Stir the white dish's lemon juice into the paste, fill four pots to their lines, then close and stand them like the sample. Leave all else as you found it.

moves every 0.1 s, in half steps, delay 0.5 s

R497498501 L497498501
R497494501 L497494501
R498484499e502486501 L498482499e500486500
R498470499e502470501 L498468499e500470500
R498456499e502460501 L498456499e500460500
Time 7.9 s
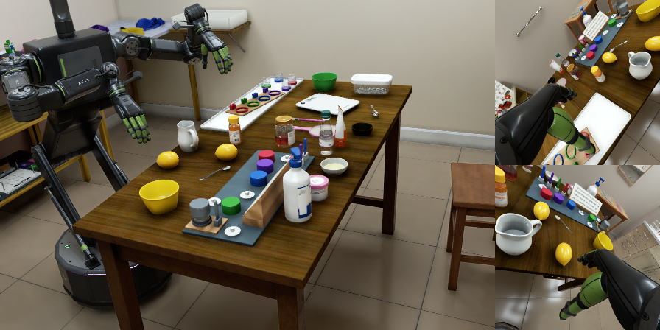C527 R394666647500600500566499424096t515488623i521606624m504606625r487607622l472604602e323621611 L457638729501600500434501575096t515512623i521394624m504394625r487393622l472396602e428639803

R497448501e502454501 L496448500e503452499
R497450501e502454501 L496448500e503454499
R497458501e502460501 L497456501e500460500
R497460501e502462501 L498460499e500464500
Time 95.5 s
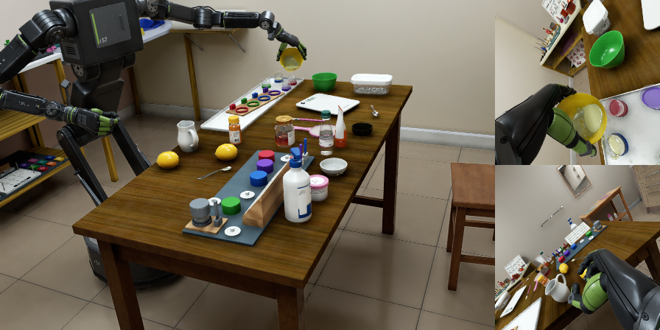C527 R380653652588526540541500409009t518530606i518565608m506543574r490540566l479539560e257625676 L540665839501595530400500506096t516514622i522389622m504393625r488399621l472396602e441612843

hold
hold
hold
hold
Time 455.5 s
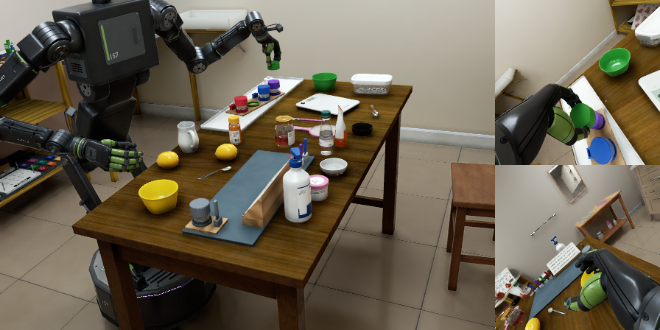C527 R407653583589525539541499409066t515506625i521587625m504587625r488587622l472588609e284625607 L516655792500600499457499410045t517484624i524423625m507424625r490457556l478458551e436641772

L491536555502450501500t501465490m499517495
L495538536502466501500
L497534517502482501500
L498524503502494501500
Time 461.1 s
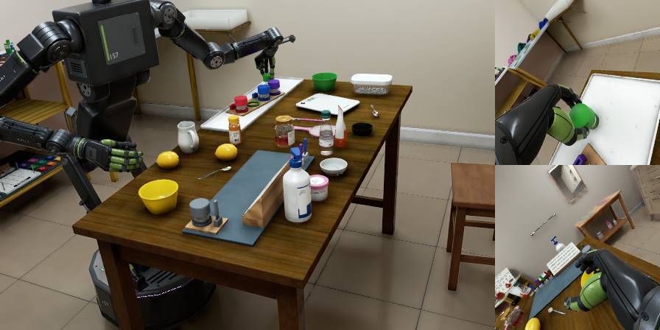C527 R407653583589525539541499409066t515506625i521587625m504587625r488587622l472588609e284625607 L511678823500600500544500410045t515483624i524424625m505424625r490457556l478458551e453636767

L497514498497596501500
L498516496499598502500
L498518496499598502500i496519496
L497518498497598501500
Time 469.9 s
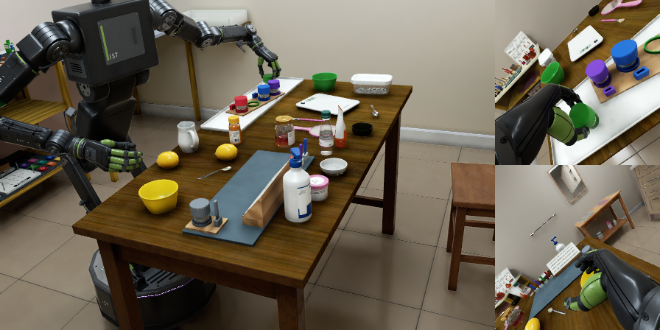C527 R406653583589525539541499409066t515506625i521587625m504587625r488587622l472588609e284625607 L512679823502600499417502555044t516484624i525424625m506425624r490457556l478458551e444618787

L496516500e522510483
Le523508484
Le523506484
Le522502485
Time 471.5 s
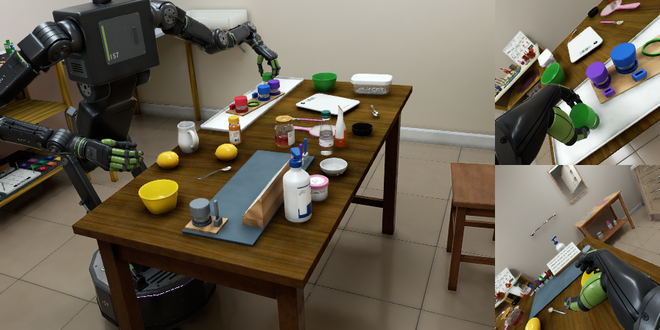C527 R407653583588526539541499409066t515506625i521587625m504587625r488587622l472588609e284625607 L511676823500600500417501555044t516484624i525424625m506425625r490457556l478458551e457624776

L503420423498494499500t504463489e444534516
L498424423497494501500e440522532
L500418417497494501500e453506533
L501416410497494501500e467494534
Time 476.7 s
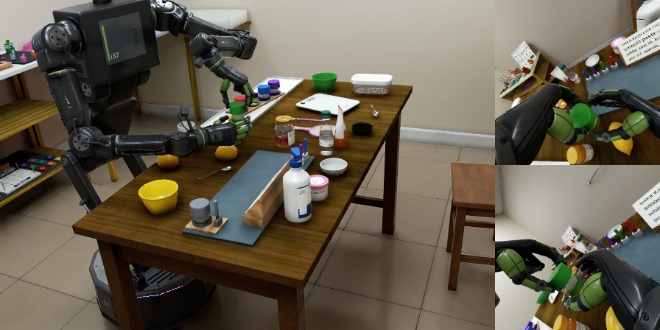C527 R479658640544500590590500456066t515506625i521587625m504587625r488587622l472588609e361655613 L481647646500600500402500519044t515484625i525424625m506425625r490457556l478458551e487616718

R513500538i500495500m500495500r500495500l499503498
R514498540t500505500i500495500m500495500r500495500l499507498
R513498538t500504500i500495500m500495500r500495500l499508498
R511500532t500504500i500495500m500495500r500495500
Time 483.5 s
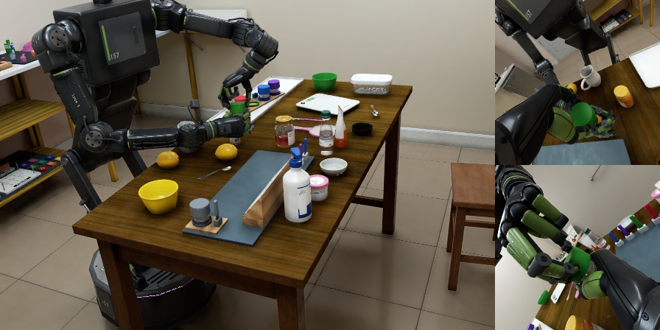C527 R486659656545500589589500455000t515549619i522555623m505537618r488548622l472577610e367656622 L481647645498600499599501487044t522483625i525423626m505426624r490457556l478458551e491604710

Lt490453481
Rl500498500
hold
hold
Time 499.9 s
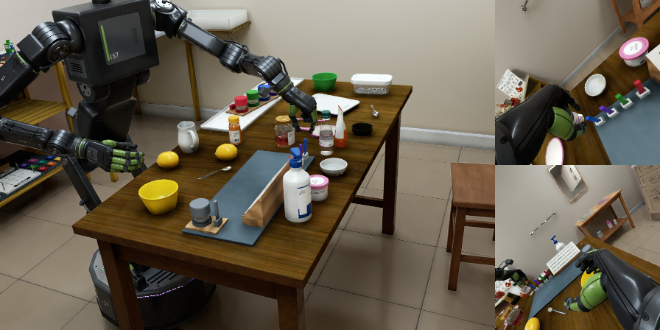C527 R407654583588526540541500409066t515506624i521587625m504587625r488587622l473588610e285625607 L534664624506599512409500541014t515474624i515433626m506456574r490460566l479461560e480622699

hold
hold
L497498505
hold
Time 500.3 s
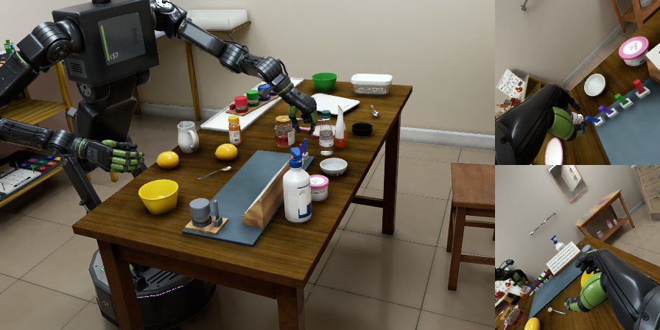C527 R407654582588526540541500409066t515506624i521587625m504587625r488587622l473588610e285625607 L534664623506599513409500541014t515474624i515433626m506456574r490460566l479461560e479623699

L499498506
hold
hold
hold
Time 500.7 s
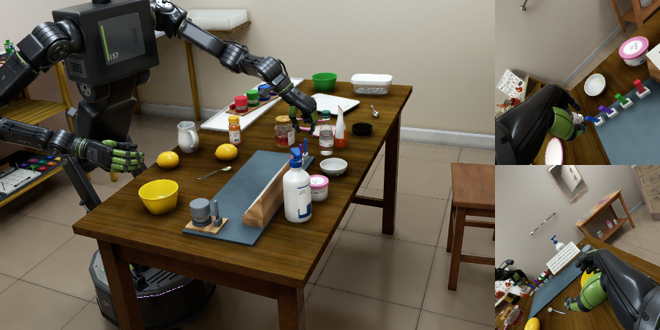C527 R407654582588526540541500409066t515506624i521587625m504587625r488587622l473588610e285625607 L534664624506599513409500541014t515474624i515433626m506456574r490460566l479461560e479623699

Le496506495
L500496500e484518488
Le473528482
L497498501e471530478
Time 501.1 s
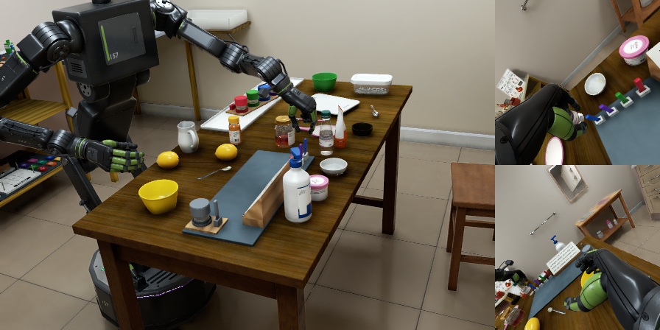C527 R407654583588526540541500409066t515506624i521587625m504587625r488587622l473588610e285625607 L534664624506599513409500541014t515474624i515433626m506456574r490460566l479461560e480623700

Le467530476
L499498502e467526474
Le467522474
Le466520471
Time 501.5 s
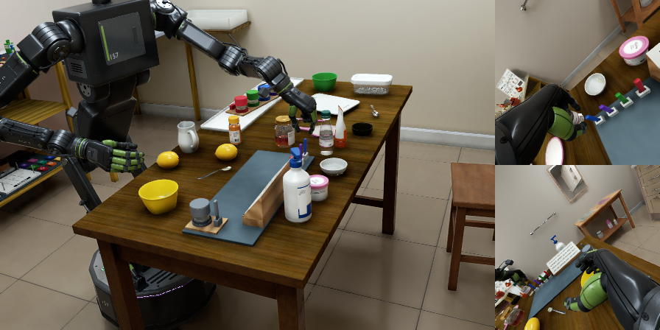C527 R407654583588526540541500409066t515506624i521587625m504587625r488587622l473588610e285626607 L534664624506599513409500541014t515474624i515433626m506456574r490460566l479461560e478625699

Le469516473
hold
hold
hold
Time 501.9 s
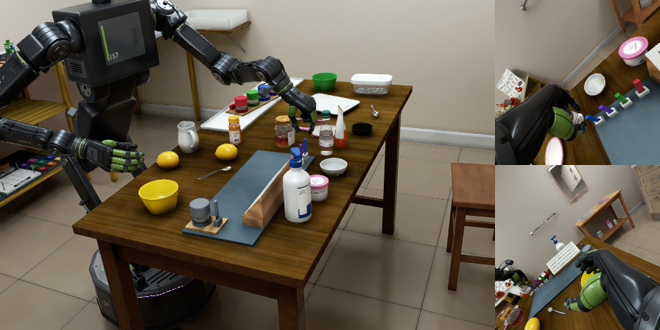C527 R407653583588526540541500409066t515506624i521587625m504587625r488587622l473588610e285626607 L534664624505599513409500541014t515474624i515433626m506456574r490460566l479461560e471631694

hold
hold
hold
L501504503t500499500i500501500
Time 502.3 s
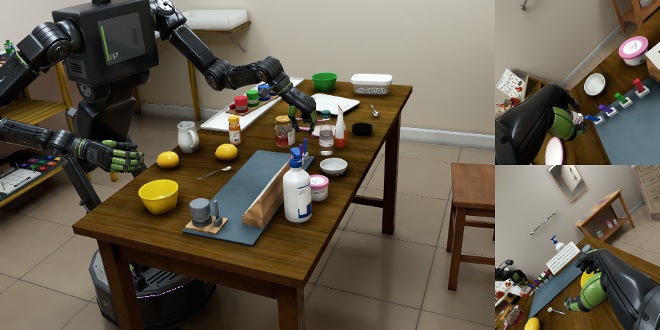C527 R407654582588526540541500409066t515506624i521587625m504587625r488587622l473588610e285626607 L534664624506599513409500541014t515474624i515433626m506456574r490460566l479461560e466634689

L501510505
L502518508e506500513
L503520506e510500515
L501522505e504502509
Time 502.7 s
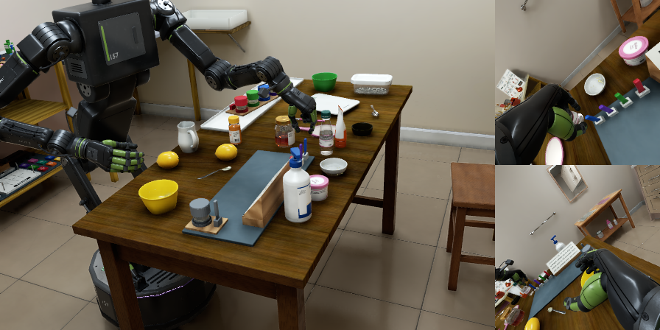C527 R407654583588526540541500409066t515506624i521587625m504587625r488587622l473588610e285626607 L534664624506599513409500541014t515474624i515433626m506456574r490460566l479461560e466634689

L498522503
L499518502
L500514500
hold
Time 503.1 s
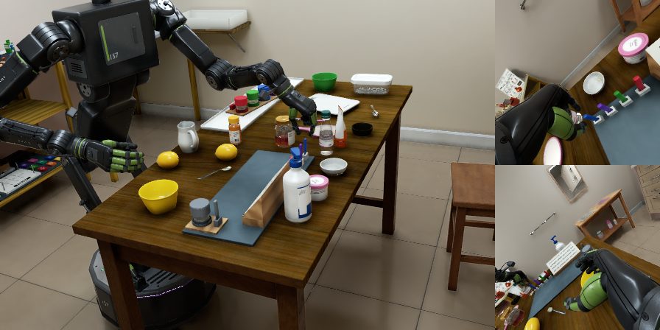C527 R407653582588526540541500409066t515506624i521587625m504587625r488587622l473588610e285626607 L534667625506599513409500541013t515473624i515433626m506456574r490460566l479461560e466634690

L499500502
hold
L501498503
Lt500495500i500506500
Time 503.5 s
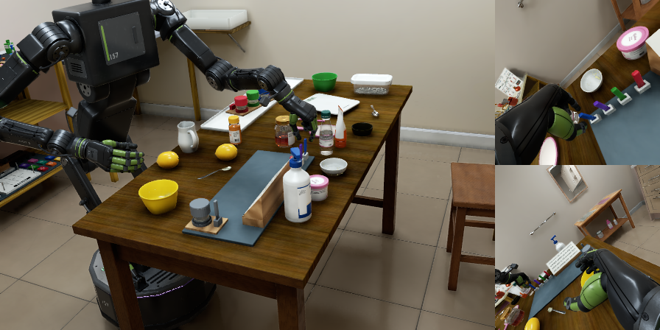C527 R407654583588526540541500409066t515506624i521587625m504587625r488587622l473588610e285626607 L534671625506599513409500541013t515473624i515433626m506456574r490460566l479461560e466635692

hold
Li500507500
Lt500496500i501507500
Lt500496500i501507500
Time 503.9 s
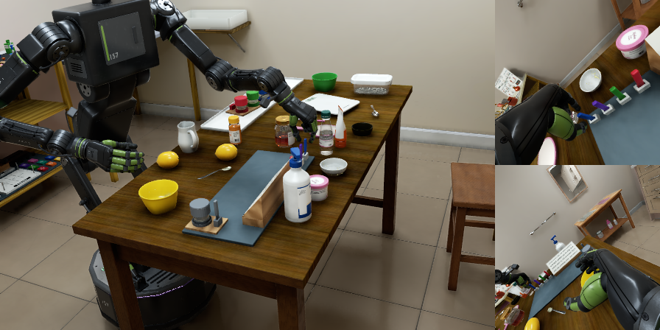C527 R407654582588526540541500409066t515506624i521587625m504587625r488587622l473588610e285626607 L534673625506599513409500541013t515473624i515433626m506456574r490460566l479461560e466635692

Lt500496500i501507499
Lt500496500i501506499
Lt500497499
Lt500492497i501509497m500500498r500500498l500500498
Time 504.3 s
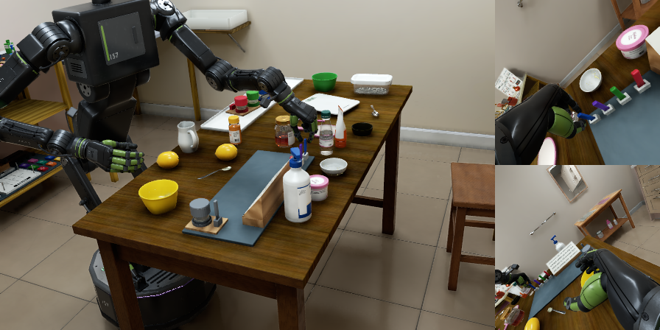C527 R407654582588526540541500409066t515506624i521587625m504587625r488587622l473588610e285626607 L534673625506599513409500541005t515468624i516440626m506456574r490460566l479461560e466635692

Lt501486495i502514494m500500497r500500497
Lt501485495i502514494m500500497r500500497l501500497
Lt502485495i503514494m500500497r500500497
Lm500500497r500500497l501500497
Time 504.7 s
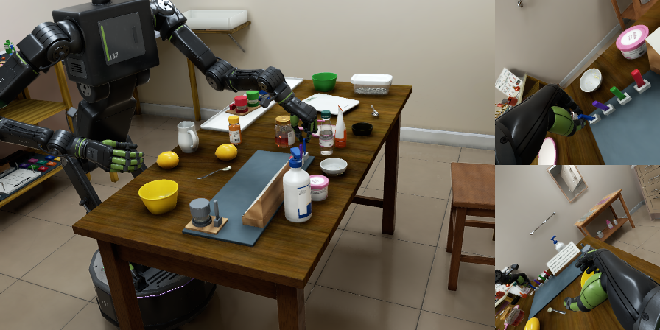C527 R407654582588526540541500409066t515506624i521587625m504587625r488587622l473588610e285626607 L534673625506599513409500541000t515466625i516445626m506456574r490460566l479461560e466635692

Lm500500497r500500497
Lm500500497r500500497l500500498
Lm500500497r500499497l500500498
L498490503
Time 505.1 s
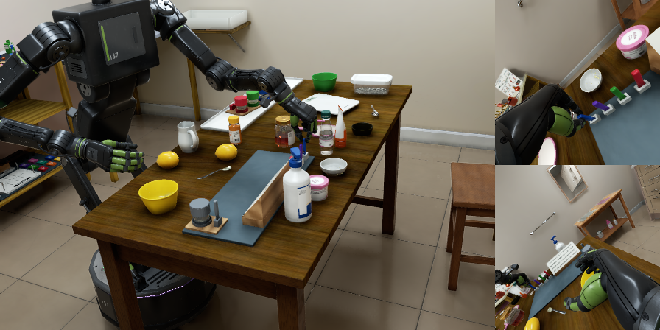C527 R407654582588526540541500409066t515506624i521587625m504587625r488587622l473588610e285626607 L534673625506599513409500541000t515465624i516447625m506456571r490460563l479461558e466635692

L498480503m500500497l500499498
L499468502r499499498
L501458503
L503448506t502485495m500499498r500499499l500499499e519484507
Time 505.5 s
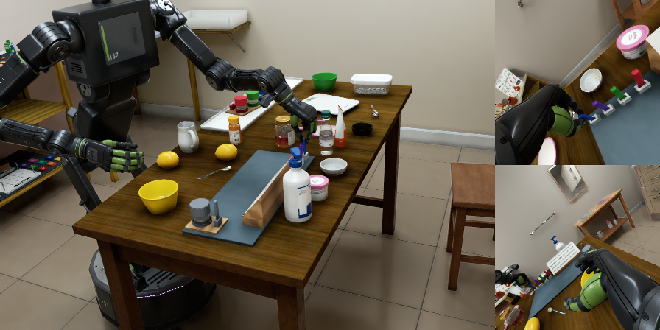C527 R407654582588526540541500409066t515506624i521587625m504587625r488587622l473588610e285626607 L534673625506599513409500541000t515464624i519447626m506456567r491460559l479461554e466635692

L503444515e527482518
L507444536500502500500t503485495r500498499l500499499e526490531
L507450560500504500500
L509464588500504500500
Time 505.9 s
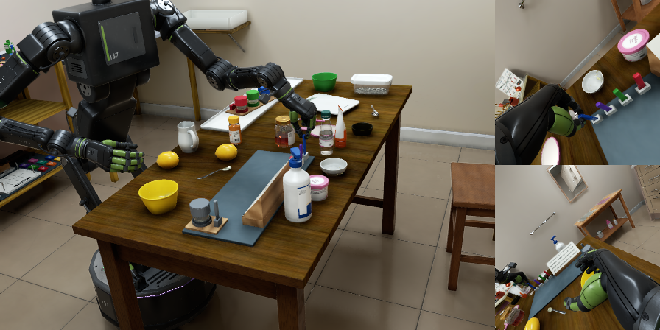C527 R407654582588526540541500409066t515506624i521587625m504587625r488587622l473588610e285626607 L534668625506599513409500541000t516464624i519447626m506456564r490459557l479460552e467635692

L510474607500504500500
L508486622499506502500t504486495
L506492629499506502500
L506496629500504500500
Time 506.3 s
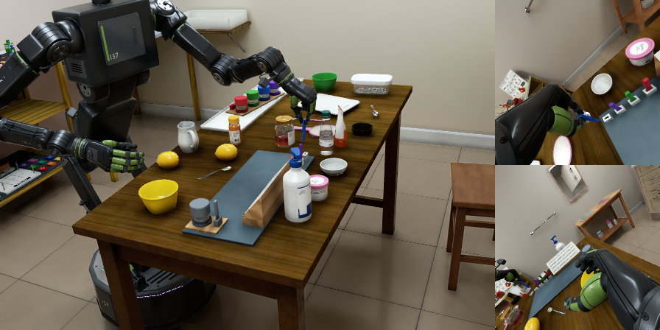C527 R407654582588526540541500409066t515506624i521587625m504587625r488587622l473588610e285626607 L535658628506599513409501542000t515464624i519447626m506455562r490458556l478459551e471632695

L506496629500504500500
L506496629500506500500
L506496629500506500500
L505496628500504500500
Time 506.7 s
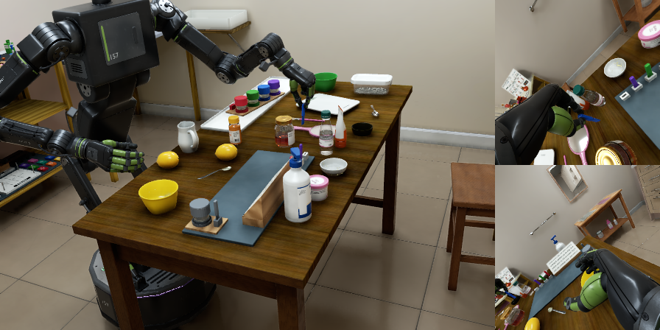C527 R407653583588526540541500409066t515506624i521587625m504587625r488587622l473588610e285626607 L537652653507599512411501546000t515464624i519447626m506455562r490457556l478458551e473636713

L502496628498504499500
L492496625500504500500t504486495
L482496623500504500500
L468496620500506500500
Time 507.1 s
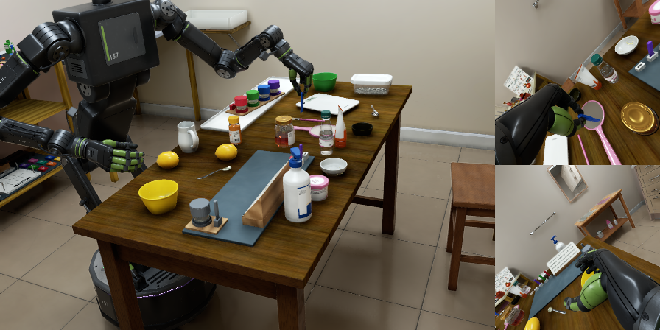C527 R408653583588526540541500409066t515506624i521587625m504587625r488587622l473588610e285626607 L538652678508599511413502548000t516464624i519447626m506455562r490457556l478458551e470638736

L454496615500506500500
L444494613500504500500e415512548
L439496613500504500500e413516535
L438498612500504500500
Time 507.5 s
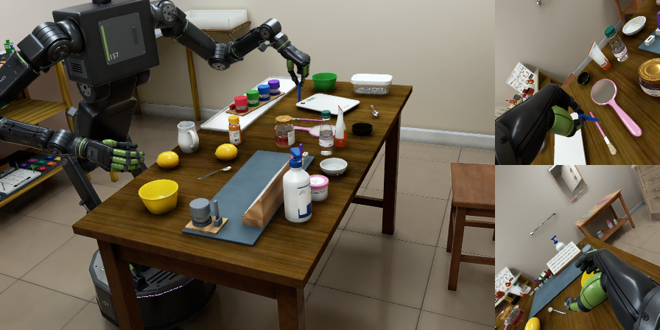C527 R408653583588526540541500409066t515506624i521587625m504587625r488587622l473588610e285626607 L538651708509599510415502552000t516464624i519447626m506455562r490457556l478458551e462635758

L438498612500504500500
L439496610500504500500
L438498612502504501500t504486495
L439500610501504503500
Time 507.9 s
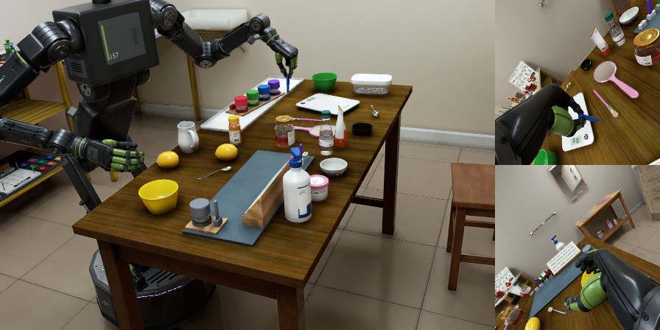C527 R407653583588526540541500409066t515506624i521587625m504587625r488587622l473588610e285626607 L529650730511599509417504555000t516464624i519447626m506455562r490457556l478458551e446636772

L438504607499506502500
L442516596500506500500
L448530581500504500500
L462544557
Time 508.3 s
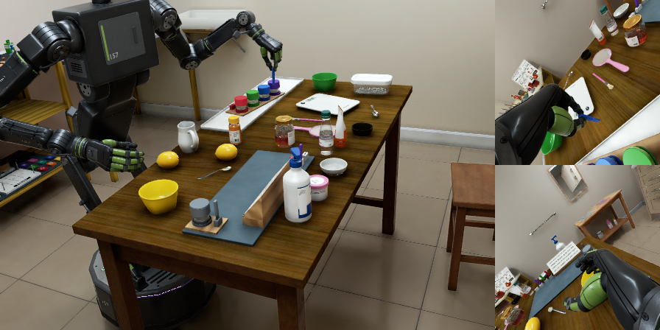C527 R407653583588526540541500409066t515506624i521587625m504587625r488587622l473588610e285626607 L516649754512599509419505558000t516464624i519447626m506455562r490457556l478458551e428638778

L474552536502502501500
L487542515
L496528502
L501516498500500500500
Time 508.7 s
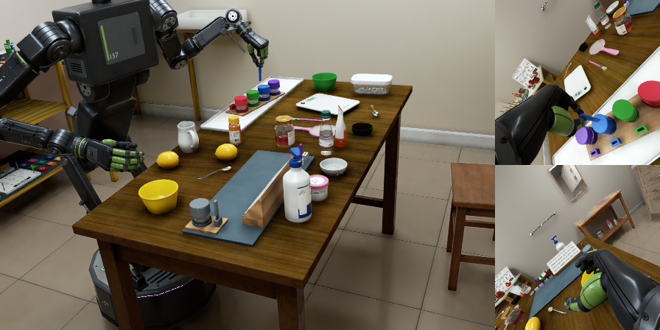C527 R407653583588526540541500409066t515506624i521587625m504587625r488587622l473588610e285626607 L501652779513599508421505562000t517464624i519447626m506455562r490457556l478458551e414637780

hold
hold
hold
hold
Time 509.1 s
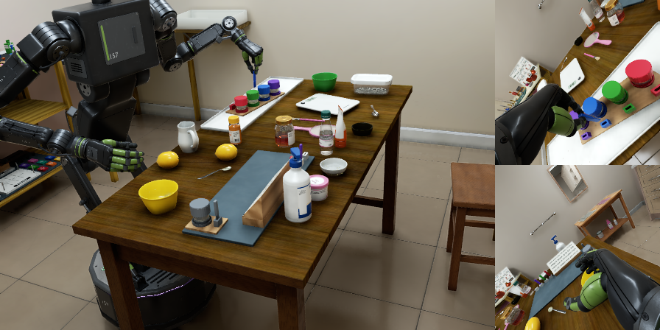C527 R407653583588526540541500409066t515506624i521587625m504587625r488587622l473588610e285626607 L496661786513599508422505563000t517464624i519447626m506455562r490457556l478458551e408638778

hold
L501500494
hold
hold
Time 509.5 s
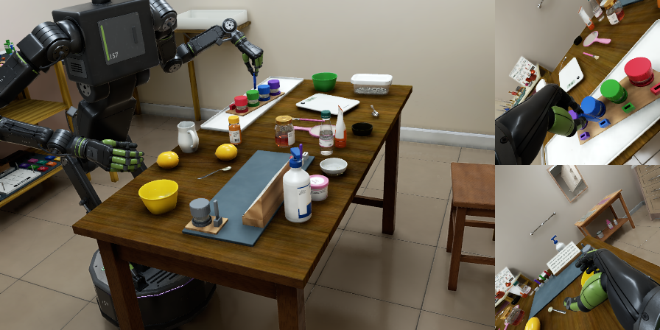C527 R407653583588526540541500409066t515506624i521587625m504587625r488587622l473588610e285626607 L496663786513599508422505563000t517464624i519447626m506455562r490457556l478458551e407639777

L501498498
hold
hold
hold
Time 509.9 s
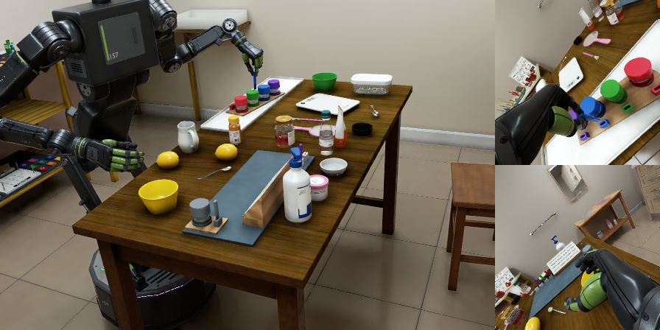C527 R407653583588526540541500409066t515506624i521587625m504587625r488587622l473588610e285626607 L496663786513599508422505563000t517464624i519447626m506455562r490457556l478458551e407639777

hold
hold
L501500498
L498504499
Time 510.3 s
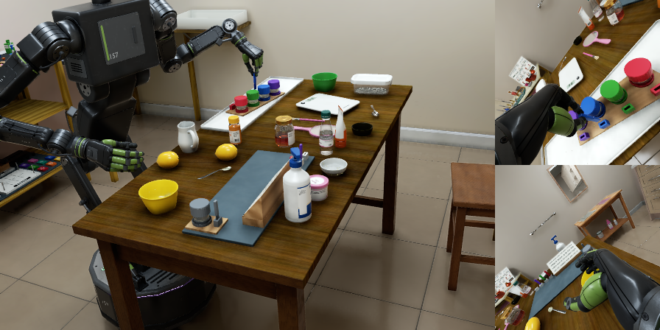C527 R407653583588526540541500409066t515506624i521587625m504587625r488587622l473588610e285626607 L496663786513599508422505563000t517464624i519447626m506455562r490457556l478458551e407639777

L495508501
L493508500
L493508500
L496508500
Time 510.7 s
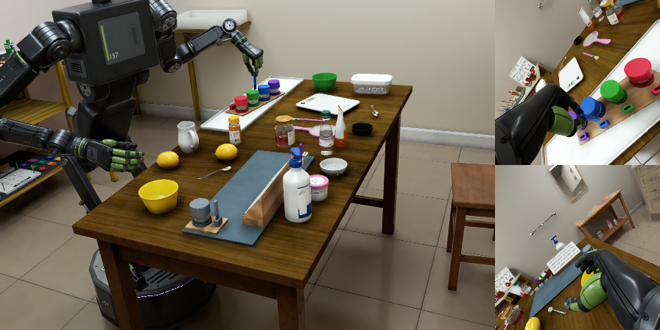C527 R407653583588526540541500409066t515506624i521587625m504587625r488587622l473588610e285626607 L496663786513599508422505563000t517464624i519447626m506455562r490457556l478458551e407639777

L497508501
L503508499
L505508499
L507508500
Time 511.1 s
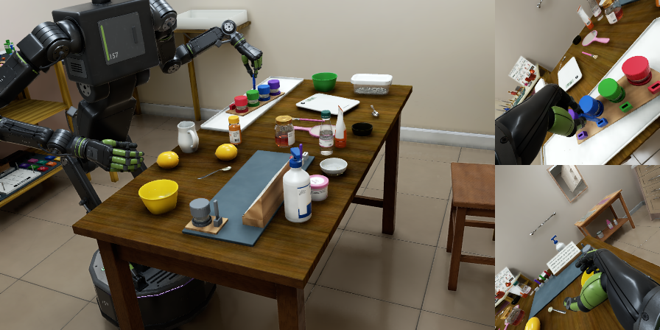C527 R407653583588526540541500409066t515506624i521587625m504587625r488587622l473588610e285626607 L496664786513599508422505563000t517464624i519447626m506455562r490457556l478458551e406640777

L507508500t504486495i500515494
L504510498
L501510498
L499510497i502514495
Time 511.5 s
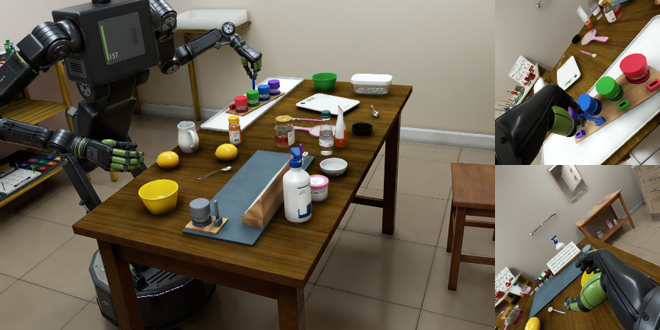C527 R407653583588526540541500409066t515506624i521587625m504587625r488587622l473588610e285626607 L495667787512599508422505563000t517464624i519447626m506455562r490457556l478458551e405640776

L499510497
L501510498
L501510498
L499510497
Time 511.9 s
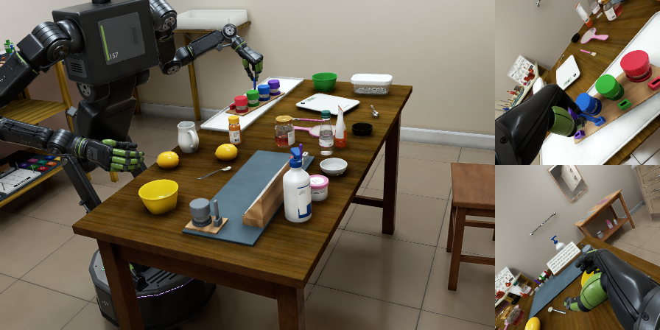C527 R407653583588526540541500409066t515506624i521587625m504587625r488587622l473588610e285626607 L496669787513599508422505563000t518464624i516446626m506455562r490457556l478458551e406640776

L499512497
L501512498t502486495
L500498500
hold
